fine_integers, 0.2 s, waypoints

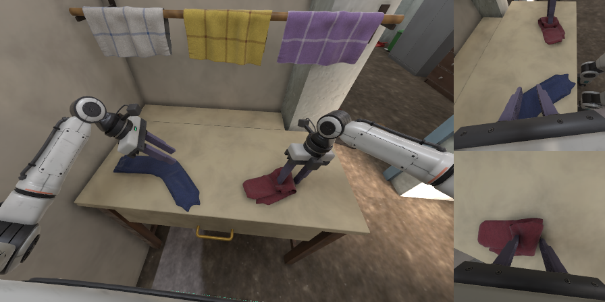R 496 -182 808, -4 17 -98, 20 -96 -18, 56. L 509 240 880, 19 -53 -83, -94 -33 0, 38. Base. Head 6 49. Camera 148 8 1340, 66 7 -75, 10 -100 0
49608,-18218,80765,-29509,-3007,301,5592,50896,24039,87984,22187,-15675,6860,3814,0,0,0,993,8501

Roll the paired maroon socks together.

49610,-18219,80298,-29536,-3006,306,5589,50933,24045,87979,22187,-15675,6858,3814,11,1,0,994,8493
